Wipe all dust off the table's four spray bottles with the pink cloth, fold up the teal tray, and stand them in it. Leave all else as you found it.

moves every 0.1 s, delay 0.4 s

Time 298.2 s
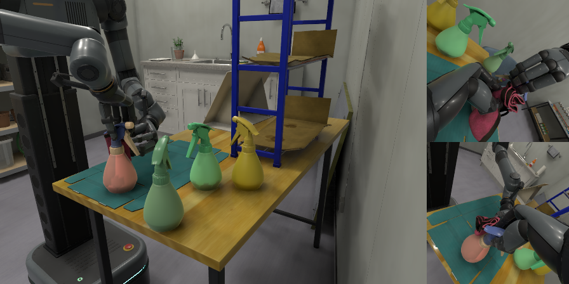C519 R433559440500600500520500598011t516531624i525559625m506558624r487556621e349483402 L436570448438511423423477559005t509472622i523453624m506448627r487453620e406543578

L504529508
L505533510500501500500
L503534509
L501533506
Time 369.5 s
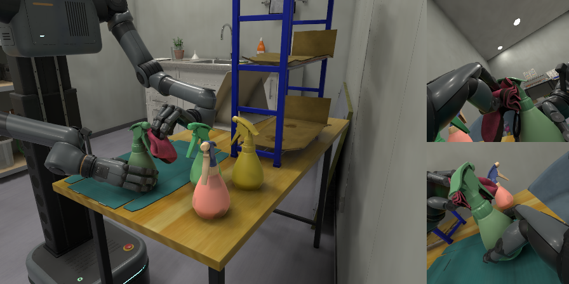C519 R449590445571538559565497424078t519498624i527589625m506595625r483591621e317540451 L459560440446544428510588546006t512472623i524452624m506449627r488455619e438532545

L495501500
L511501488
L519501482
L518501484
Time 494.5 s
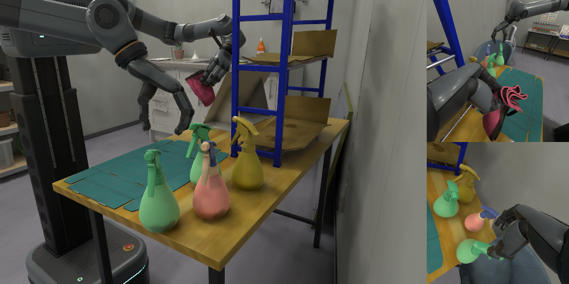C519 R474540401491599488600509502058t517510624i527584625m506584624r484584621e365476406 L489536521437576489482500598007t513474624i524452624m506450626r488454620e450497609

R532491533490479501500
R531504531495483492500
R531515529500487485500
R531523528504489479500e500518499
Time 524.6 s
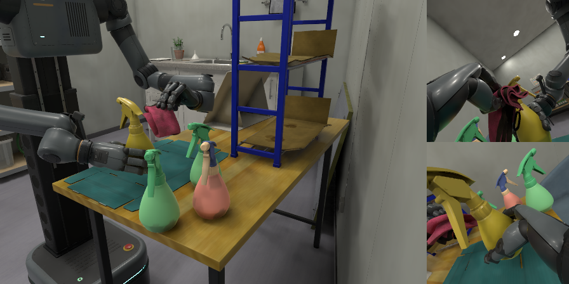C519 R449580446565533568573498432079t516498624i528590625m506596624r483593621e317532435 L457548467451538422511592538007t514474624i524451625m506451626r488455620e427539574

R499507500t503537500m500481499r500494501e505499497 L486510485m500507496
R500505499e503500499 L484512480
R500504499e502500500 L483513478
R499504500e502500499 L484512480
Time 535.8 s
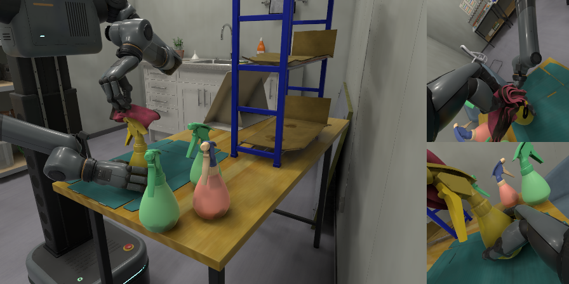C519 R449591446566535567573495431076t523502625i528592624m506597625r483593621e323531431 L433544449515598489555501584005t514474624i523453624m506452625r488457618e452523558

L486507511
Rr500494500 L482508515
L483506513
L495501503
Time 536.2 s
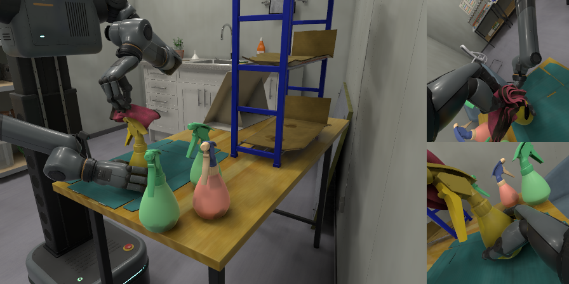C519 R449591446566535567572495431076t523502625i528592624m506597624r483593621e323531432 L432544450515598489555501584005t514474624i523453624m506452625r488457618e452523558

L510498492
L519497485
L518499486t506467488i499517492m500509495r500499501
Rt499534499r500494501 L505501496t504475492i499513494m500507496r500498501
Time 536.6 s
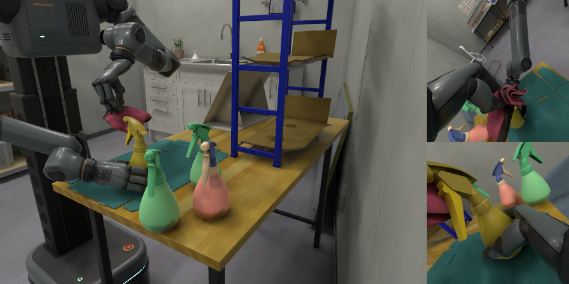C519 R449591445566535567572495431076t524502625i528592624m506596624r483592621e323531431 L426547455514598489555501584005t514474624i523453624m506452625r488457618e450526562

L492504507t504477493i499512495r500498501
Rt496534499r500495500 L483506514t504473492i499513494m500508496
L483505514t505469489i499514493m500509495
L495502503t506465487i499517491r500501500
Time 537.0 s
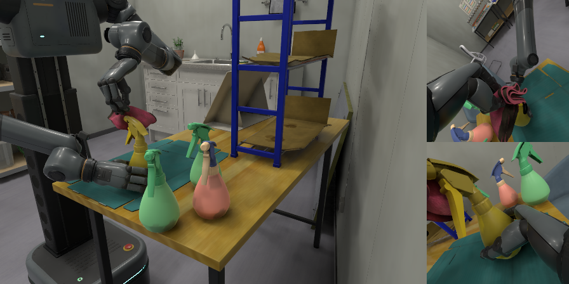C519 R449591445566535567572496431076t527502625i528593624m506596624r483592621e323531431 L432546450514598489555501584005t515474624i523453624m506452625r488457619e452524559

L510499491t506462485i498519490m500510494
L518498485t506463486
L518499486t505470490i499515493m500508495
L506502496t504478494i499511496m500506497r500499500
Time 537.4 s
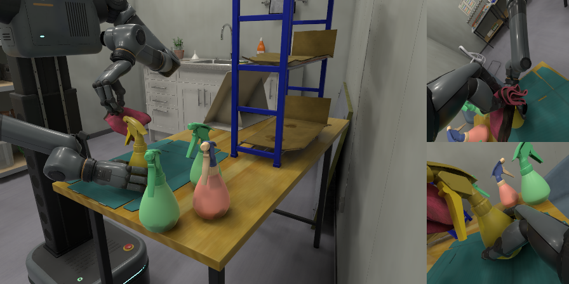C519 R449591446566535567572495431076t524502625i528592624m506596624r483592621e323531431 L427548455514598489555501584006t515475624i523453624m506452625r488456619e450526562

L493505507t504475492i499513494m500507496
Rt495534499 L484506513t504471490i499514493m500508495
L483505513t505469490i499514493
L495502504t505468489i499515493m500509495
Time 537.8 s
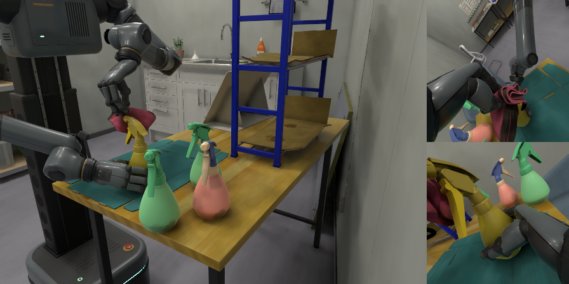C519 R449590445565535567572497431076t527502625i528592624m506596624r483592621e323531431 L432547450514598489555501584006t515475624i523453624m506452625r488456619e452524559

L510500492t505468489
L519498485t505467488i499517492r500501500
L519498486t505473491i499513494m500508496r500500501
L507501496t504478494i499510496m500506497
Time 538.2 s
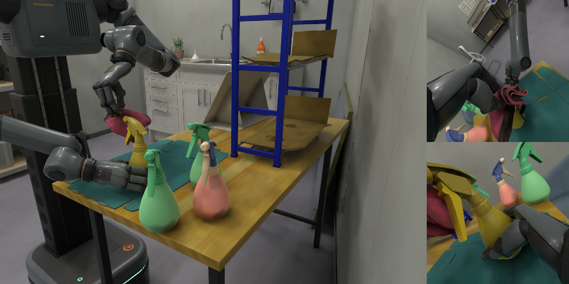C519 R449591446566535567572496431076t523502625i528592624m506596624r483592620e323531431 L426549455514598489555501584006t515474624i524452624m506452625r488455619e450526562

L493505507t503483496i499507497m500505497r500499500
L485507513t502488497i500505498m500504498r500498500
L483505513t502489498i500504499m500503498
L495501503t503488497
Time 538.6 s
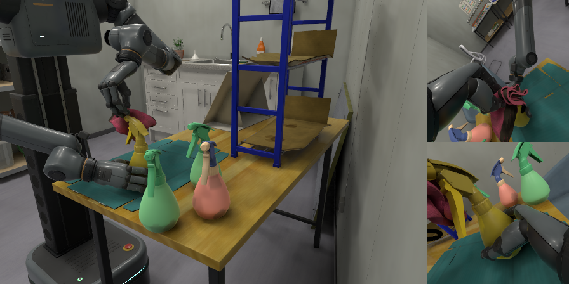C519 R449590445565535567572497431076t526502625i528592624m506596625r483592621e323531431 L432548450514599489555501584006t515475624i523453624m506452625r488456620e452524559

L510500492t503486497i500505498m500504498
L519498485t503485497
L519498485t503484497i499507497
L514499490i499508497
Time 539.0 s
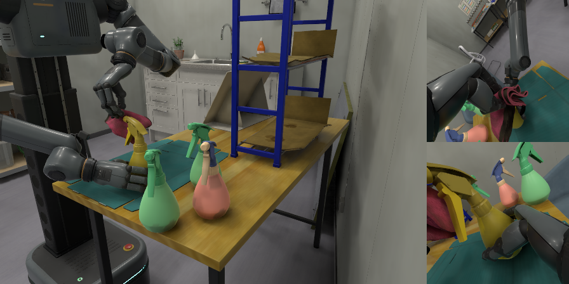C519 R449591446566535567572496431076t523502625i528592624m506596624r483593620e323531432 L427549454514598489555501584008t515476624i524452624m506452625r487454620e450525563

hold
Lt500489498i500506498m500504498r500499500
hold
Rt493534499
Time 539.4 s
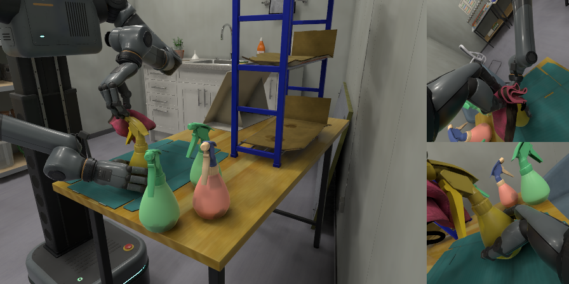C519 R449590445565535567572497431076t526502625i528593624m506596625r483592621e323531432 L433548450514599489555501583008t517476624i524451624m506451625r487454620e452524559

hold
L506502497502499503500
L512499493509496512500r500499500
L518497488516493520500
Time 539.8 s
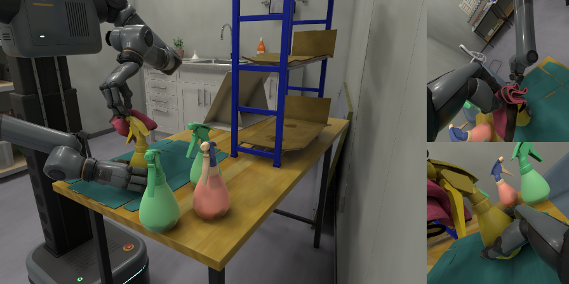C519 R449590445565535567572498431076t527502625i528593624m506596625r483592621e323531431 L433548449514598489555501583008t517476624i524451624m506451625r487453620e452523558

Rt491534498i499478500r500494501 L522497484520491524500m500504498
L524500483519492523500
L524508484513494515500
Rt489532499i499477500r500495500 L522514487506497507500t495487497r500499500
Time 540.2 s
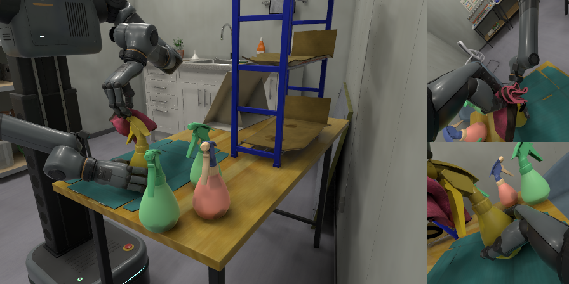C519 R449590445565535568572499431076t527503625i528593624m506596625r483592621e323531431 L435547448498600502551499586009t519477624i524451624m506451626r487452620e454521552

Rt491531499 L517515492
L513515497501499500500
hold
hold
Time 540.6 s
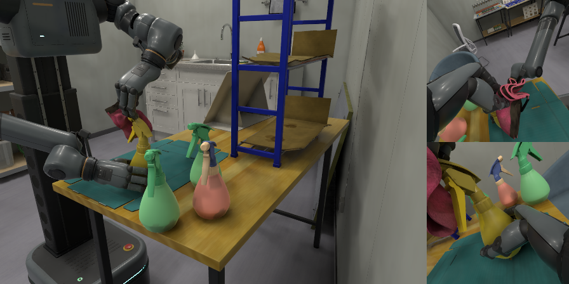C519 R450590445565535568572500431074t529505625i528595624m506597625r483592621e324531431 L440545443474594520545494589010t524479625i524452624m506453624r487452620e455516541

Lr500499500
L507513501
L503509504
L502506504
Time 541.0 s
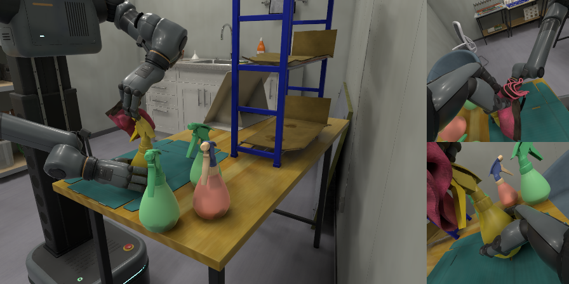C519 R450590445564535568573501431074t531506625i528596623m506597625r483593621e324530431 L442545441472594521544493589009t526480624i523453624m506456622r487451620e455515538

L511509496
L517511491r500499500
L507508499
L500506506
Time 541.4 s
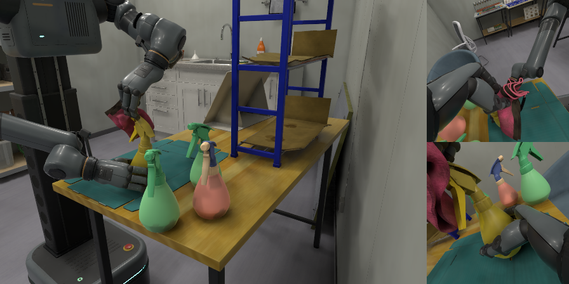C519 R450590445564535568573500431074t530505625i528595623m506597625r483593621e323531431 L441545443473594521544493590008t525478624i524452624m506455623r487450620e455516540

L508508498
Rt491530498 L516510492
Rt489530498 L508507498r500499500
L500506504
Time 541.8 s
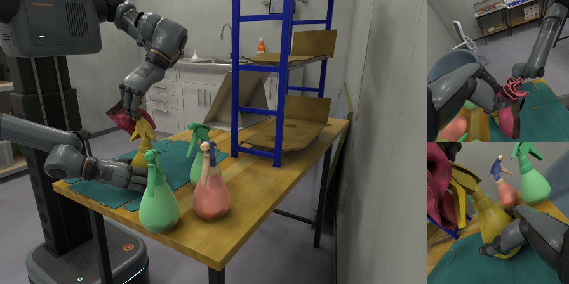C519 R450590445564535568573501431074t531506625i528596623m506597625r483593621e324530431 L441545442472594521544493590008t525479624i524452624m506455623r487449620e455515538

L507508498
L518511491501500501500
L521514489505500506500
L520519489509500511500r500499500
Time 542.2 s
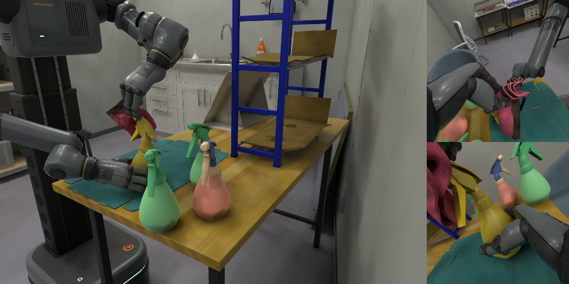C519 R450590445564535568573500431074t532506625i528596623m506597625r483593621e324530431 L442545442472594521544493590008t525478624i524452624m506455623r487448620e455515539

L524529486511499513500
L525533488510499512500
R502501498500500500500 L502502497500500500500
hold
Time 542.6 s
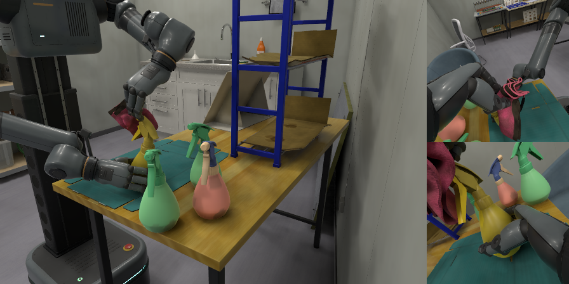C519 R450590444564535569573502431073t535508625i528597623m506597625r483593621e324530430 L445545439466590526545491589008t526480624i523453624m506457622r487448620e455512534

Rt488531499i498474502m500481498r500495500 Lt488484498
Rt493532499i498477502m500482498r500495500 Lt492485497i500505498
Rt495532499 Lt492485497m500501500
Lt492485496i499507497
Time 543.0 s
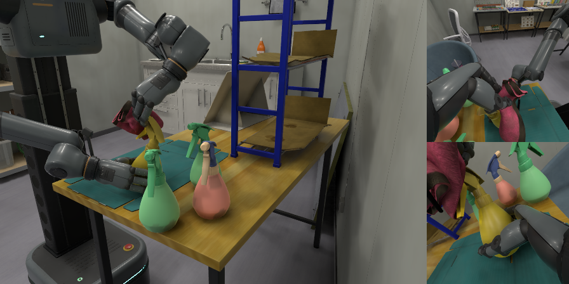C519 R451589443562535570573508432076t531504625i528597623m506596625r484590621e325530430 L447545435459585533545488588007t526478624i523454624m506455623r487447620e454506523

Rt496532499 Lt493484496i499509497m500501499
Lt493484496m500501499
Rt497532499r500496500 Lt493483495i499510496m500502499
Lt493482495i499510496
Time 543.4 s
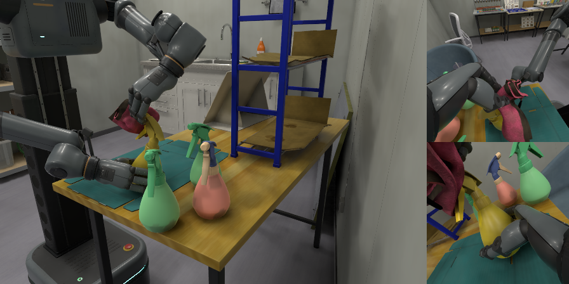C519 R451589444563535569573505432077t530503625i528597623m506596625r483591621e324530430 L447545436459585532545489588005t526474624i524451624m506455624r487447620e454508526

Rt498533499m499482498r499496500 Lt493481495m500502499
Lt493480494i499511496r500501500
Lt494479493i499511495
Rt498533499m499483498r499496500 Lt494478493i499512494m500503498
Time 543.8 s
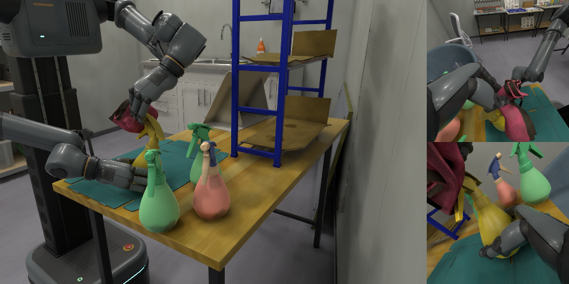C519 R451589444563535569573504431077t531503625i528597623m506595625r484590621e324530431 L447545436459585532545489588004t526474624i524452624m506456623r487447620e454508526

Rt499533499m499483498r499496500 Lt494478493i499514494r500501500
Rm499483498r499496500 Lt494477493
Rt499533499m499483498r499496500 Lt495476492i499515493r500501499
Rm499483498r499496500 Lt495475491i499515493m500504498r500502499
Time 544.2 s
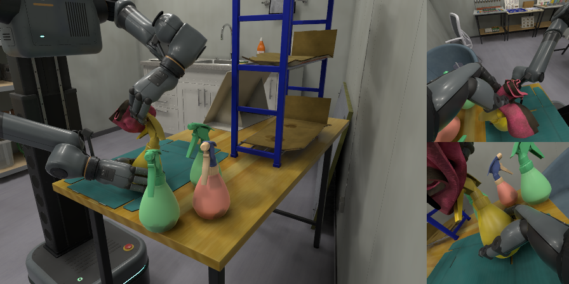C519 R451589444563535569573503431077t531503625i528597623m506595625r484590621e324531431 L448546436459585532545489588003t525473624i524450625m506456623r487448620e454508526

R497501500t499533499m499483498r499496500 Lt495474491i499516493
Rm499483498r499496500 Lt495473490
Rm499483498r499496500 Li499518492m500505497
Rm499483498r499496501 Lt496471489
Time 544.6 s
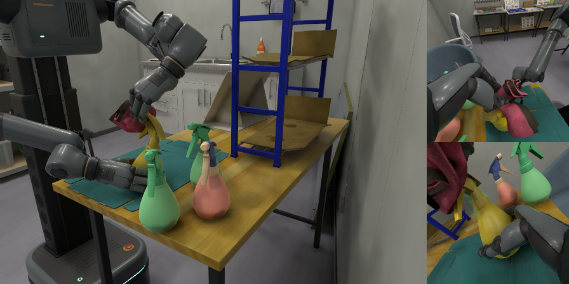C519 R452590444563535569573503431076t533503624i528596623m506595625r484589621e324531431 L448546436459585532545489588003t525472624i524450625m506456623r487449619e454508526

Rm499483498r499496501 Lt496470489i499518492
Rt499533499i498478501m499483498r499496500 Lt496469488m500505497
Rm499483498r499497500 Li498519491
Rm499483498r499497500 Lt496467487
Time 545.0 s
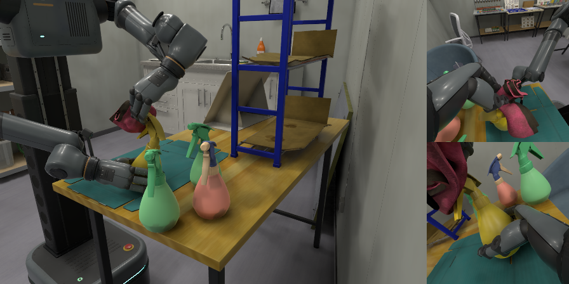C519 R451590444563535569573503431076t534503624i528596623m506595625r484589621e324531431 L448546436459585532545489588002t525473624i524451624m506456623r487450619e454508526

Rm499484499r499497500 Lt496466486i498520490m500506496r500501500
Rm499484499r499497500
Rm499484499r498497500 Lt497465485i498521489
Rm499484498r498497500 Lt497464484m500507496r500501500
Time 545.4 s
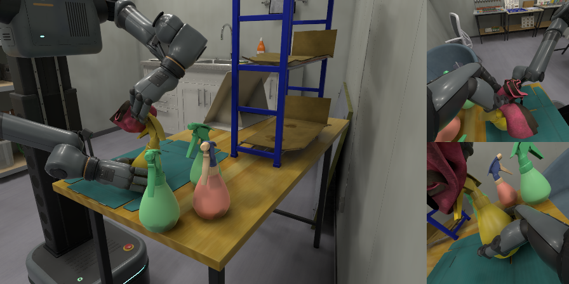C519 R451590444563535569573503431076t535503624i528596623m506594625r484588621e324530431 L448546436459585532545489588002t525473624i524451624m506456623r487451619e454508526

Rm499484498r498497500
Rm499484498r498497500 Lr500501500
Rm499484498r498497500 Lr500501500
Rm499484498r498497500 L498499502
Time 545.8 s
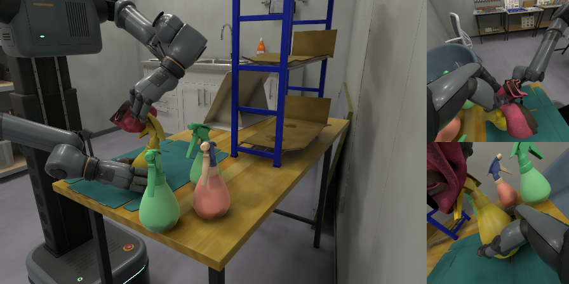C519 R451590444563535569573503431076t535503624i528596623m506594625r484588621e324530431 L448546436459585532545489588002t525472624i524451625m506456623r487451619e454508526

Rm499484498r498497500 L494496505r500501500
Rm499484498r498497500 L490493509
Rm499484498r498497500 L488490510r500501500
Rm499484498r498497500 L488486511r500501499
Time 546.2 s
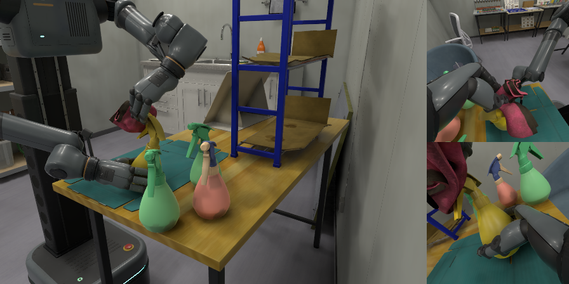C519 R451590444563535569573503431076t535503624i528596623m506594625r484588621e324530431 L448546436459585532545489588002t525472624i524450625m506456623r487453619e454508526

Rm499484498r498497500 L489482512
Rm499484498r498497500 L491478512r500501500
Rm499484498r498497500 L495475512
Rm499484498r498497500 L499473510
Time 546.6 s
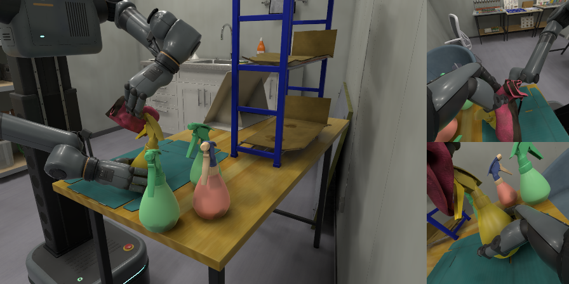C519 R451590444564535569573503431076t535503624i528596623m506594625r484588621e324530430 L443542440459586531545489589002t525472624i524451625m506456623r487454619e455511531

Rm499484498r498497500 L502472509r500501500
Rm499484498r498497500 L502480506
Ri498479501m499484498r498497500 L501491503
Rt499534499m499484499r498497500 Lt497465485r500501500
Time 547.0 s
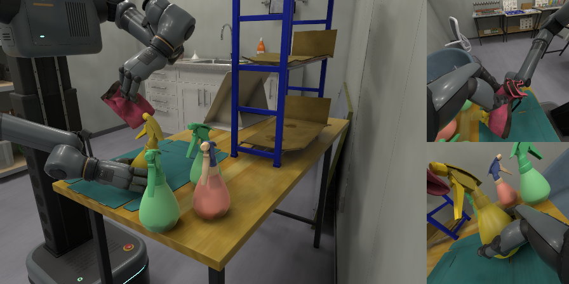C519 R451590444564535569573503431076t535503624i528596623m506594625r484588621e324530430 L441531445459586531545489589002t525472624i524451625m506456623r488455619e457511536

Rm499484499r498497500 Lt496472489i499518491m500505497r500500501
Rm499484499r498497500 Lt495479493i499514494m500502498r500499501
Rm499484498r498497500 Lt494483495i499512495m500502499
Rm499484498r498497500 Lm500502499
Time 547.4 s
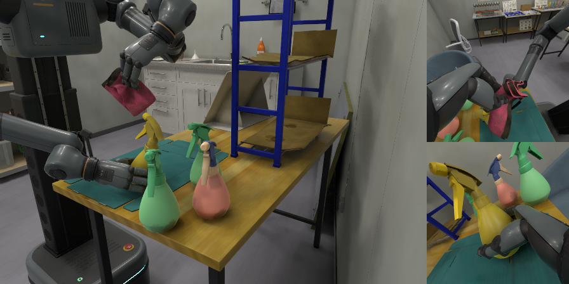C519 R451590444564535569573503431076t535503624i528596623m506594625r484588621e324530430 L441526447459586531545489588002t525472624i524451625m506456623r488455619e459509536

Rm499484498r498497500
Rm499484498r498497500 Lt495479493i499514494m500504498r500501500
Rm499484498r498497500 L500500500t496475491i499516492m500505497
Rm499484498r498497500 Lt497472490i499518492m500506497r500502499
